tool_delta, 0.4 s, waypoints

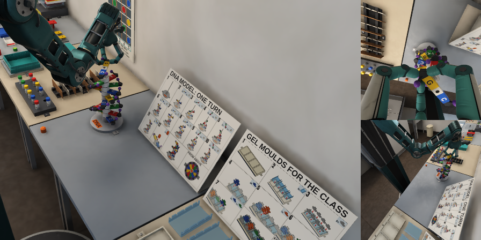R -239 754 1317, 0 100 -3, 39 -2 -92, 19, tips 0 -13 135, 19 11 136, -16 9 136. Base. Camera 1016, 5 61 79, 100 -8 0

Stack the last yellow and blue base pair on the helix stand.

R501499509500501500485t500501500i495498498m504497498 B500500500
